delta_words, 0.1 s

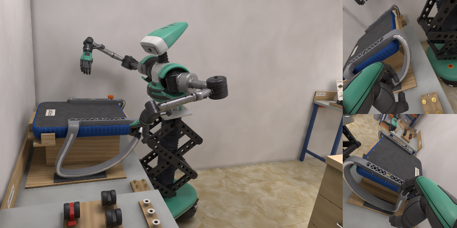R -542 319 1828, 1 100 0, 20 0 -98, 56, tips 15 12 124, 21 82 125, 4 82 125, -13 83 121, -28 84 110. L -97 513 1159, -1 100 1, 57 1 -82, 13, tips 18 -27 106, 17 -67 107, 6 -43 74, -10 -40 66, -21 -39 59. Base. Camera 739, 3 30 95, 99 -10 0

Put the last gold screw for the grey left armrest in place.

R right 0 open 1t500500500m500500500r500500500l500500500 L right 27 down 45 near 17 tipaway 0 close 1i500500500m500500499l500500499 B500500500
